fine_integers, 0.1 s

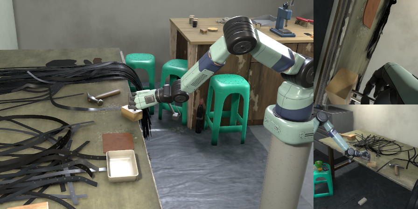R 631 -292 68, 30 -87 -40, 94 34 -5, 0, tips 18 37 106, 19 53 108, 6 44 67, -10 42 60, -21 40 54. Camera 1002 1201 767, -28 -87 -41, -96 29 3
63059,-29205,6754,11600,17213,-8246,0,1762,3725,10640,1888,5291,10834,600,4418,6726,-982,4172,5995,-2112,4006,5402

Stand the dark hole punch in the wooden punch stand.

63069,-29190,5826,11608,17213,-8240,56,1780,4020,10524,1991,4888,10609,587,4430,6754,-993,4181,6012,-2071,4004,5396
